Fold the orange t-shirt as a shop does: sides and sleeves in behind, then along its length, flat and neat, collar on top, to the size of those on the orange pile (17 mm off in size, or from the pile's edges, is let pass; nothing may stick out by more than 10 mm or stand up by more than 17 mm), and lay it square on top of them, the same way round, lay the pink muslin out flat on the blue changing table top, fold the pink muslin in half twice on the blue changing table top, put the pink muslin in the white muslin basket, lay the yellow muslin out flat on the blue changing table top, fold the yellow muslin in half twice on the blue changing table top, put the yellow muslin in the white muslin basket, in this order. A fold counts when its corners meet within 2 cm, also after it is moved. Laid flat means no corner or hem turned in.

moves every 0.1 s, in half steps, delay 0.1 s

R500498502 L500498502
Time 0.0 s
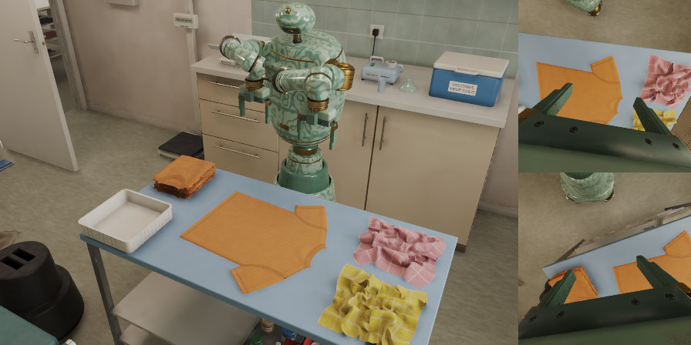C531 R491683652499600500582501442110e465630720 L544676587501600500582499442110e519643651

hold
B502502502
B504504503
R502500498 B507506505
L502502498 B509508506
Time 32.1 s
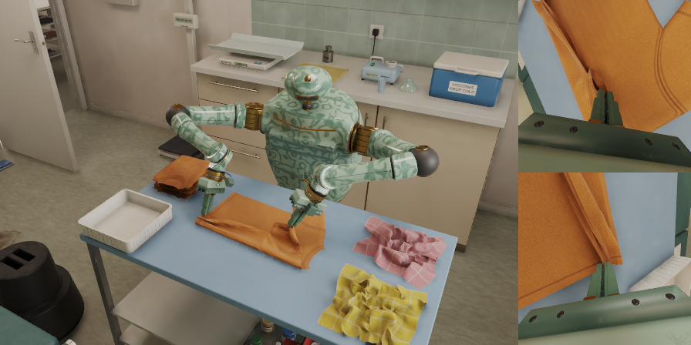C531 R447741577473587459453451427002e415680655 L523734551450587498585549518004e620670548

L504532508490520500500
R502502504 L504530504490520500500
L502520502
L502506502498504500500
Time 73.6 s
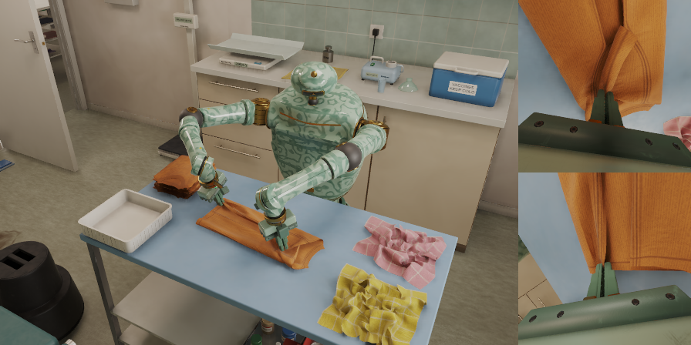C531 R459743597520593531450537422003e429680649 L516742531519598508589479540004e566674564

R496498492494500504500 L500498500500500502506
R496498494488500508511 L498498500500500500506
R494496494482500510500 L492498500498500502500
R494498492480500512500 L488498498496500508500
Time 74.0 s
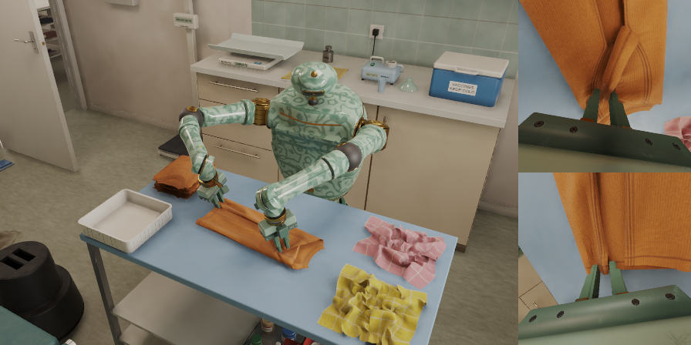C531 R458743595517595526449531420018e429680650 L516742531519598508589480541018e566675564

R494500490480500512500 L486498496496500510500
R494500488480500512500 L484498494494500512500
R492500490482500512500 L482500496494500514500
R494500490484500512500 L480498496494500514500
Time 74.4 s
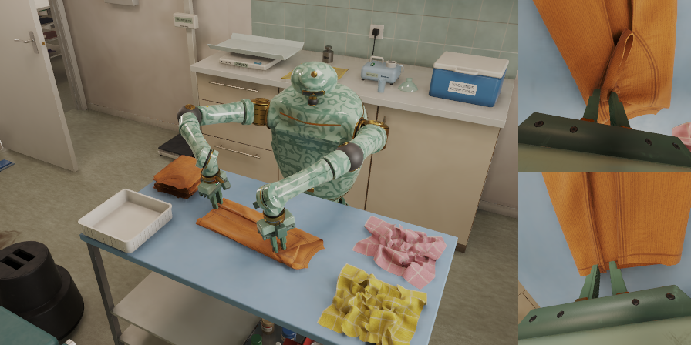C531 R456743593508599512447514417018e427679654 L512742530511599505590488541018e567674563

R494500490484500512500 L478498494496500512500
R492500490486500510500 L476498492496500510500
R492498490490500506500 L476498494496500508500
R494494488 L476498494496500508500
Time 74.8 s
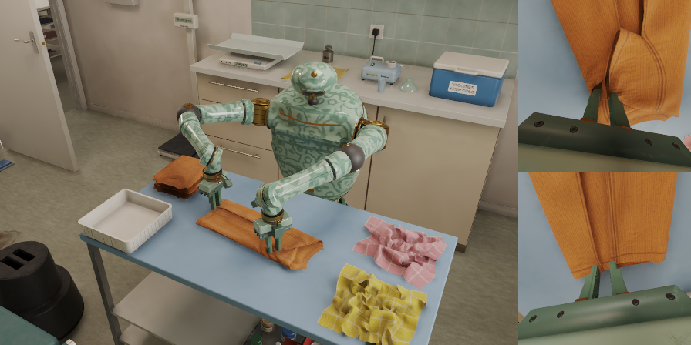C531 R455743590500600500446500416018e426679657 L507742528502600501591497541018e568675563

R496490490 L476496492
R496484492 L478492494498500502500
R496476496 L484482498
R498468498 L490470498
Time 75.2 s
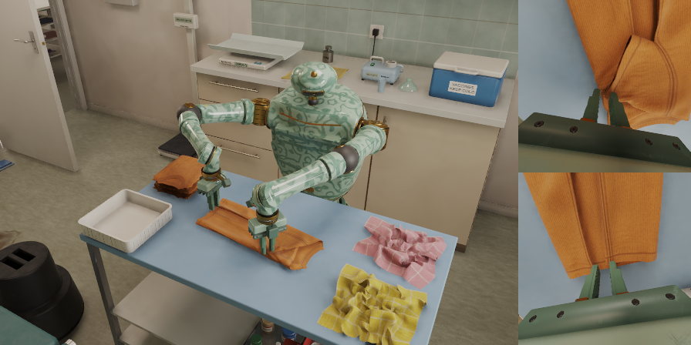C531 R453741589500600500446500416018e426679656 L502741527500600500591500541018e564677565

R500460500 L500458500
R500458500 L506452504
R500470500 L506466504
L502486502
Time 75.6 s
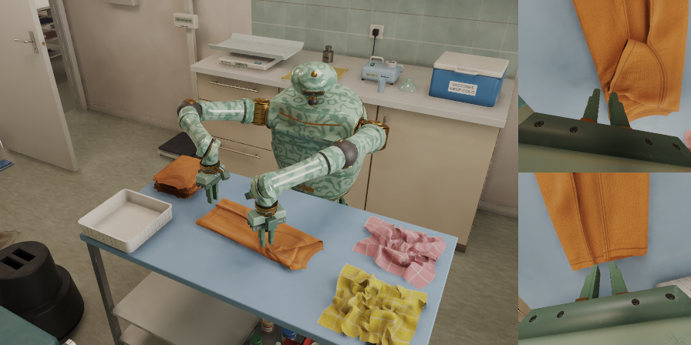C531 R453733588500600500446500416018e427675656 L502732527500600500591500541018e563673566

hold
hold
R502498502
R504498502
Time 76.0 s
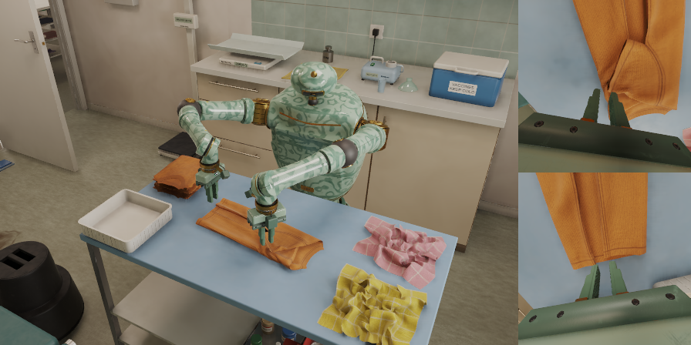C531 R453733588500600500446500416018e427674656 L502732527500600500591500541018e563672566

R506498500 B501498500
R508500500 B502496500
R510500500 B502494500
R516500500 B503493500
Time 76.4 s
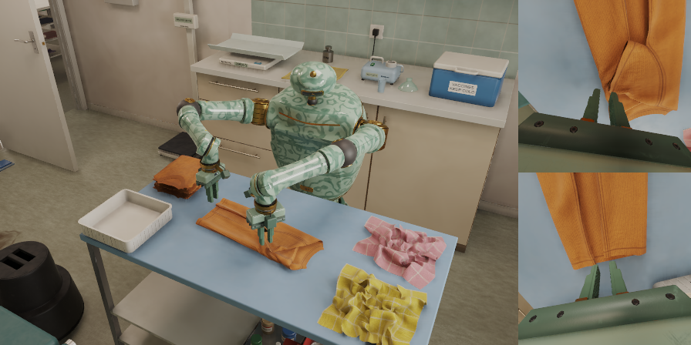C531 R453733588500600500446500416018e426674656 L501732527500600500591500541018e562672566

R520498500 B503492500
R520498500 B504491500
R522498500 B505490500
R524498498 B505489500
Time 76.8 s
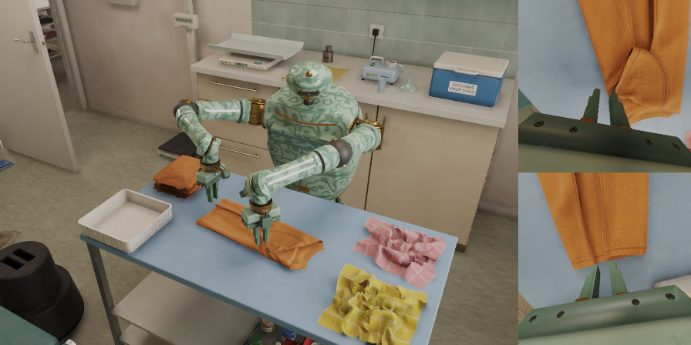C531 R453733588500600500446500416018e424674655 L497732528500600500591500541018e559673567

R528500498 B505488500
R530498498 B506487500
R530498498 B506486500
R532500498 B506485500
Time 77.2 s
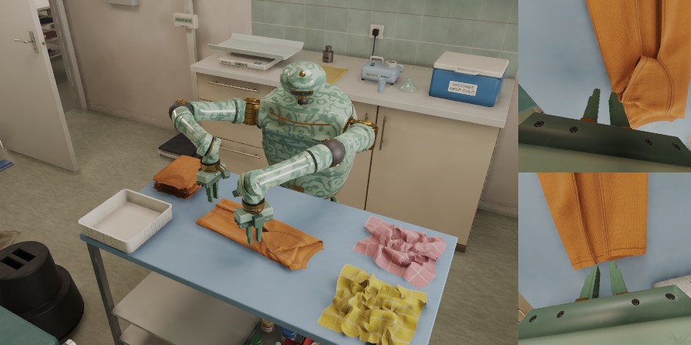C531 R453733588500600500446500416018e419674652 L491732528500600500591500541018e553672567

R534500500 B506485500
R532498498 B507485500
R534498498 B507485500
R534498498 B507484500
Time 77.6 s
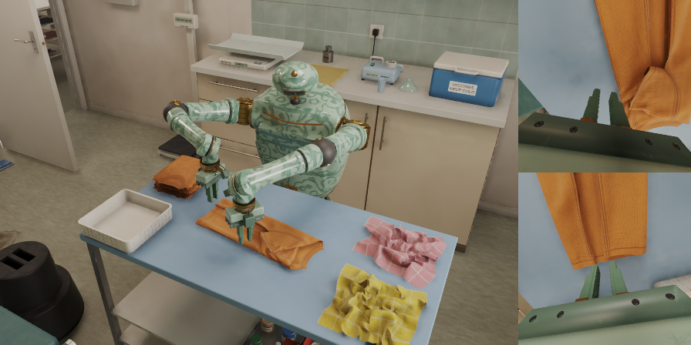C531 R453733588500600500446500416018e415674650 L484732529500600500591500541018e546672568

R534500498 B506485500
R534498498 B506485500
R532500498 B506485500
R532498498 B506486500
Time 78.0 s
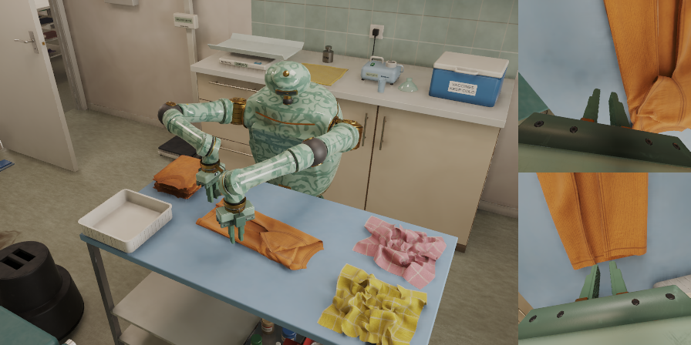C531 R453733588500600500446500416018e410674647 L478732529500600500591500541018e539672568

R528498498 B506487500
R528498498 B506488500
R524500500 B505488500
R522500500 B504490500
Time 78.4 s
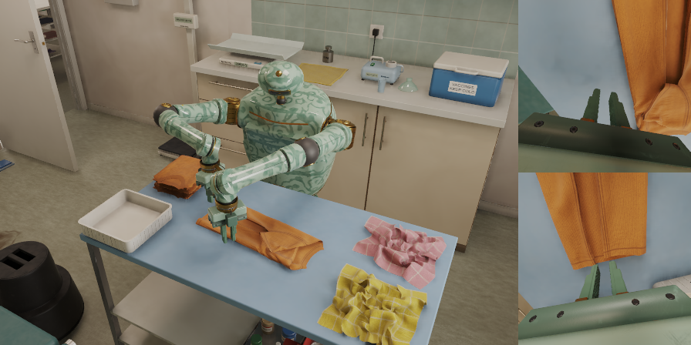C531 R453733588500600500446500416018e407674644 L471732530500600500591500541018e533672569

R520498500 B504491500
R518498500 B503492500
R514498500 B503494500
R512498500 B502495500
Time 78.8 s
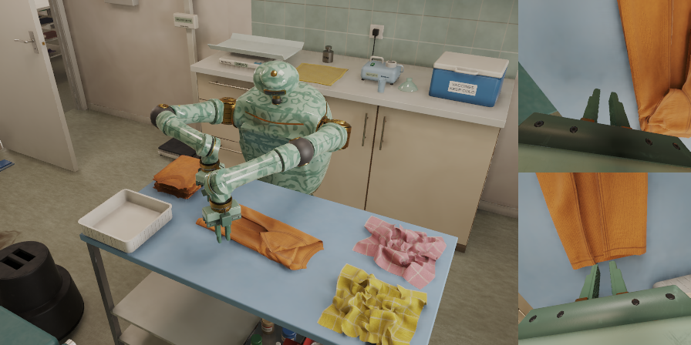C531 R453733588500600500446500416018e404674642 L467732530500600500591500541018e529672569

B501497500
R504500500 B501498500
R502498502
hold
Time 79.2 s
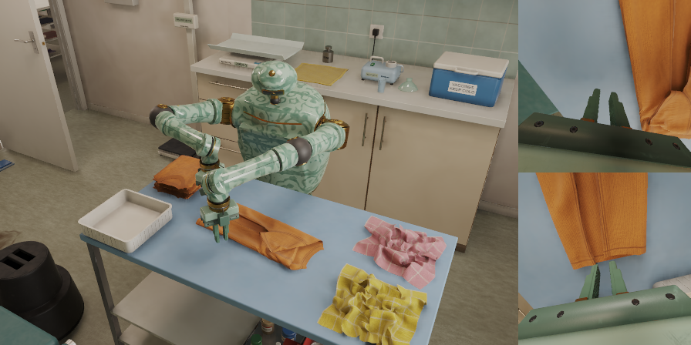C531 R453733588500600500446500416018e403674641 L466732530500600500591500541018e527672570

hold
hold
R502498504500496500500 L502498504500494500500
R504500506500490500500 L502498508500488500500
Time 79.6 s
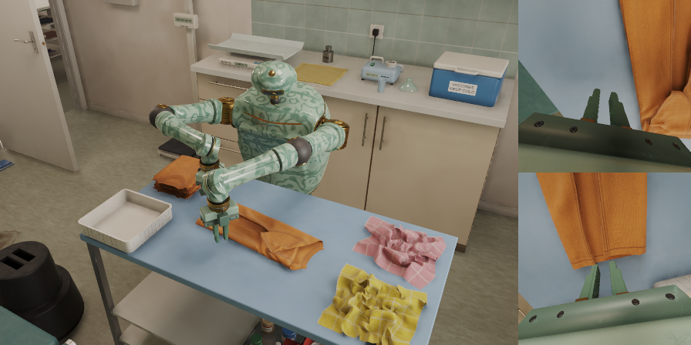C531 R453733588500600500446500416018e403674641 L466732530500600500591500542018e527672569

R506500508500488500500 L502496510500484500500
R506498508500486500500 L502496510500480500500
R504498508500486500500 L502498510500480500500
R504498508500484500503 L500498512500478500503
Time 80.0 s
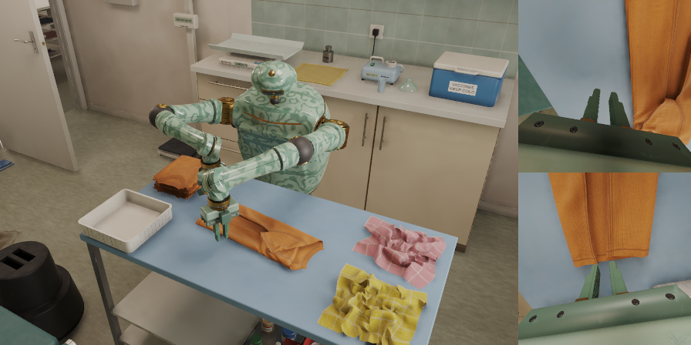C531 R454733590500600500455500410018e403673641 L466732532500600500584500554018e529671569

R506500510500484500500 L500498512500478500500
R506500510500482500500 L500498514500476500500
R506500510500482500500 L500498516500474500500
R506498510500480500500 L500498516500472500504
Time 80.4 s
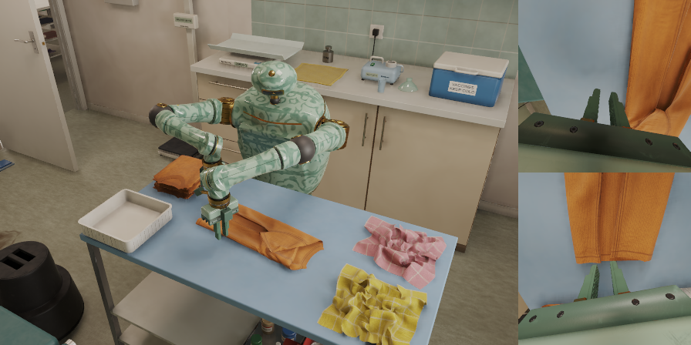C531 R455733591500600500466500406021e403673642 L466732535500600500575500567018e530670569

R506498510500478500500 L498496518500472500500
R508500510500478500500 L496496518500472500500
R508500510500478500500 L496498520500470500500
R506500510500478500503 L496498520500468500500
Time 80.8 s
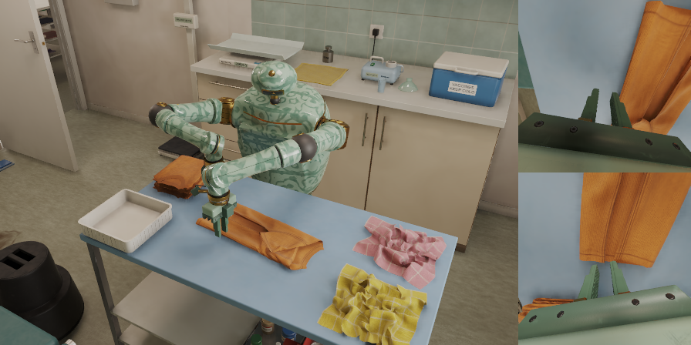C531 R456733593500600500483500401021e403672642 L465731539500600500556500583022e531668568

R506500512500478500500 L496498522500468500500
R508500512500476500500 L494498522502468500503
R508498510500474500500 L492498522502466500500
R508500508500474500500 L492498524500466500500
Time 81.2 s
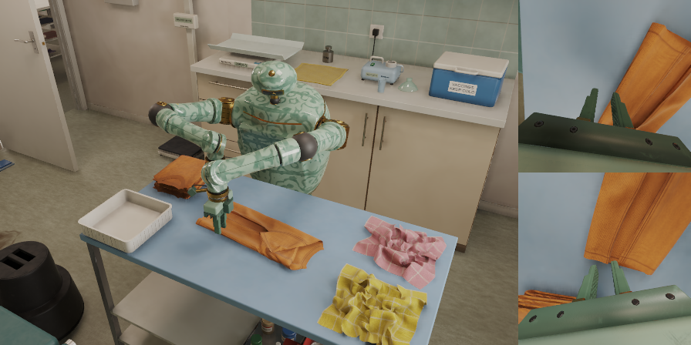C531 R458733595500600500499500400024e403672642 L464731542500600500537500593025e531668569

R506500510500476500500 L492498524500466500500
R506500510500476500503 L490498524500466500503
R506500508498474500500 L488498524500466500500
R506500508498474500500 L488498524500466500500
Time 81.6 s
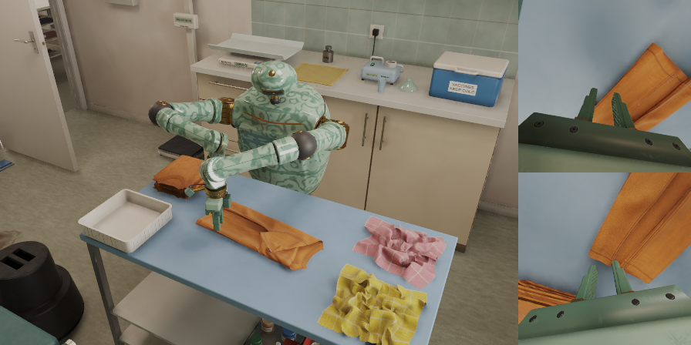C531 R459733597500600500520500402027e403671643 L462731548500600500510500600028e530667570

R504500508500474500500 L488498524500464500500
R504500506500474500500 L488500524500464500500
R506502506500476500500 L488500524500466500500
R506502506500476500503 L488498524500466500503
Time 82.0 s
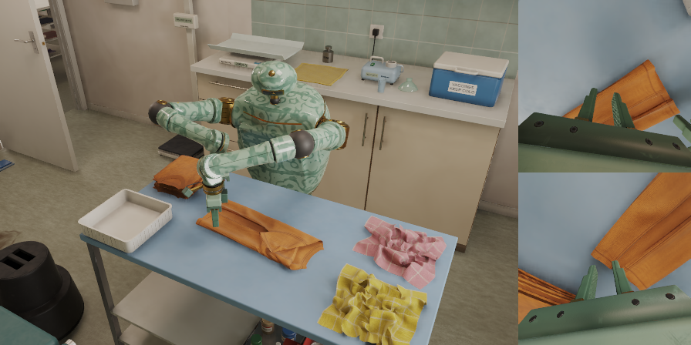C531 R460734598500600500538500408027e403670643 L459731553500600500483500599028e528666571

R506500506500474500500 L486498524500466500500
R504500506500476500500 L486500524498468500500
R504502506500476500500 L484504524498468498500
R504502504498478498500 L484504524498468498500
